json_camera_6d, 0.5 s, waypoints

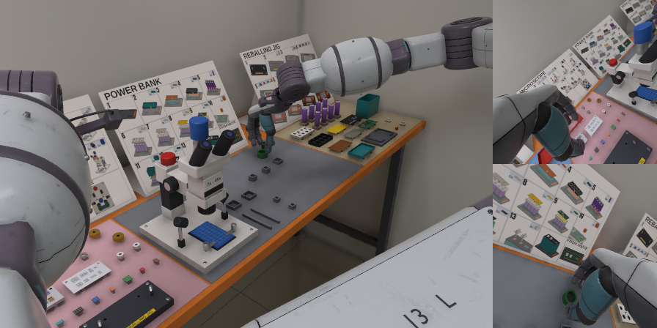R 48 -64 1314, 2 88 47, -54 -38 75, 43, tips 21 27 153, 30 90 155, 6 90 155. L -290 78 682, 2 88 47, 49 40 -78, 42, tips 21 -27 153, 30 -89 155, 6 -89 154. Base. Camera 608, -2 -88 -47
{"right": {"position": [0.048, -0.064, 1.314], "rotation": [-0.840, 0.267, -0.472, -0.542, -0.383, 0.748], "gripper": 0.043, "thumb": [0.021, 0.027, 0.153], "index": [0.030, 0.090, 0.155], "middle": [0.006, 0.090, 0.155]}, "left": {"position": [-0.290, 0.078, 0.682], "rotation": [0.873, -0.242, 0.423, 0.487, 0.401, -0.776], "gripper": 0.042, "thumb": [0.021, -0.027, 0.153], "index": [0.030, -0.089, 0.155], "middle": [0.006, -0.089, 0.154]}, "base": [0.000, 0.000, 0.000]}

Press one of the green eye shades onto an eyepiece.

{"right": {"position": [0.049, -0.043, 1.325], "rotation": [-0.840, 0.267, -0.472, -0.542, -0.384, 0.748], "gripper": 0.043, "thumb": [0.021, 0.027, 0.153], "index": [0.030, 0.091, 0.155], "middle": [0.006, 0.089, 0.155]}, "left": {"position": [-0.290, 0.078, 0.682], "rotation": [0.873, -0.241, 0.423, 0.487, 0.401, -0.776], "gripper": 0.042, "thumb": [0.021, -0.027, 0.153], "index": [0.030, -0.089, 0.155], "middle": [0.006, -0.089, 0.154]}, "base": [0.000, 0.000, 0.000]}
